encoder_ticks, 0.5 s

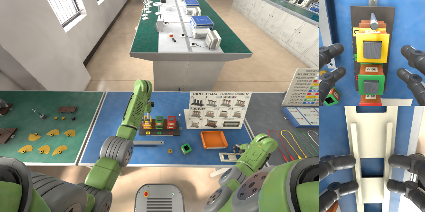R joints 53 -6 43 48 148 104 -86, 330 -531 830, 0 1 -100, -100 1 0, 37, tips 19 -26 131, 18 27 130, -18 27 130, -18 -26 130. L joints -14 2 64 39 132 132 -35, 546 80 1005, 0 0 -100, 100 -1 0, 75, tips 18 46 146, 18 -45 146, -18 -46 146, -18 45 146. Torso joints 834. Base. Head 0 52. Camera 108 -2 1673, 61 0 -79, 0 -100 0
2656,1981,2541,2598,3729,3229,1073,37,19,-26,131,18,27,130,-18,27,130,-18,-26,130,1888,2069,2773,2493,3546,3550,1651,75,18,46,146,18,-45,146,-18,-46,146,-18,45,146,834,0,0,2048,2048,2641

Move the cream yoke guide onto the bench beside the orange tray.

2653,1984,2534,2597,3730,3221,1080,22,18,-12,124,18,7,121,-18,7,120,-18,-7,122,1889,2070,2771,2492,3546,3549,1651,75,18,46,146,18,-46,146,-18,-46,146,-18,46,146,833,0,0,2048,2048,2641
